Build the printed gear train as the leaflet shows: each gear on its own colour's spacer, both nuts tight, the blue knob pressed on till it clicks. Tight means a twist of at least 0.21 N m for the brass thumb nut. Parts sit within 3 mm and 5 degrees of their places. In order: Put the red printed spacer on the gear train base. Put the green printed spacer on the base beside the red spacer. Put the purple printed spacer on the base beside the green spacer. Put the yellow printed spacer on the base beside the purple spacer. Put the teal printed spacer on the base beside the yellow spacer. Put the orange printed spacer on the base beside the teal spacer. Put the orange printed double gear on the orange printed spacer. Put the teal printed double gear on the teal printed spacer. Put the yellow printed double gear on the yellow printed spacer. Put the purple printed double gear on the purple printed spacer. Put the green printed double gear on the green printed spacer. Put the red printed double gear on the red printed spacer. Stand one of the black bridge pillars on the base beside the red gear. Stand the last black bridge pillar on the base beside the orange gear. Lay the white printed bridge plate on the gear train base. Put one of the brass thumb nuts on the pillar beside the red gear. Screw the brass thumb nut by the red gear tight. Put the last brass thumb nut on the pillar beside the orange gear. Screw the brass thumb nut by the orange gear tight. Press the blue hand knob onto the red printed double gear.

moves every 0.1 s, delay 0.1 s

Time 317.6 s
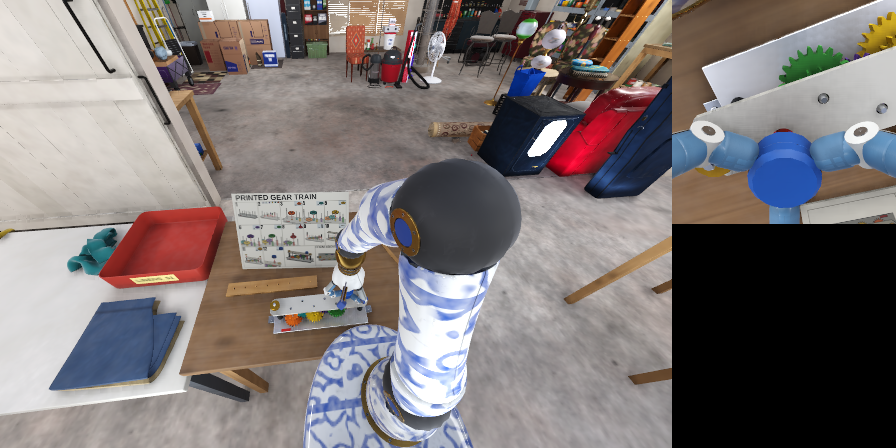C547 R515662331500600500427500568034t500476632i521513632m478513632e531533287

R500503500
Ri482493490
hold
R500500500
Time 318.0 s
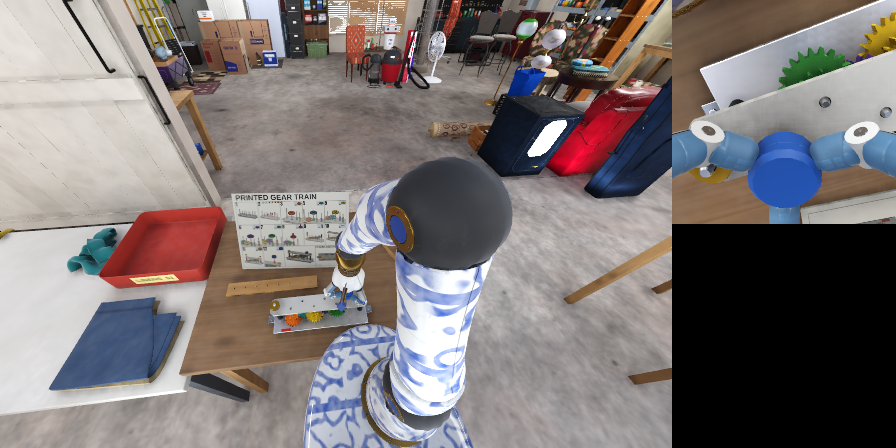C547 R515663331500600500427500568034t500476632i521513632m478513632e530533288

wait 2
R500502500
R500504500
R500505500
R501505500
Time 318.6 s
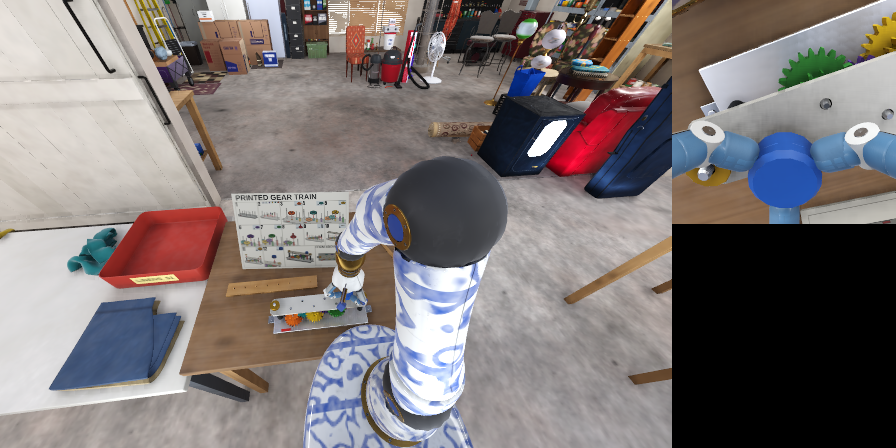C547 R515664331500600500427500568034t500476632i521513632m478513632e529534289

R501504500
R500504500
R500505500
R500506500
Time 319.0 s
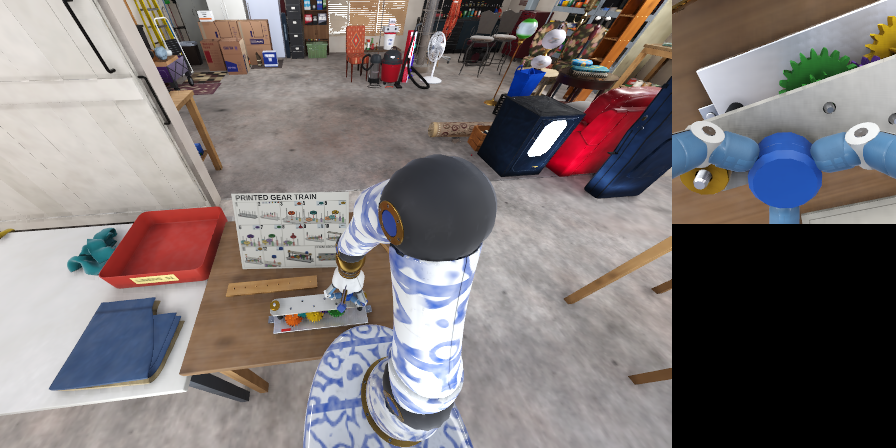C547 R515666331500600500427500568034t500476632i521513632m478513632e529534290

hold
hold
R500502500500500500500
R500499500
hold
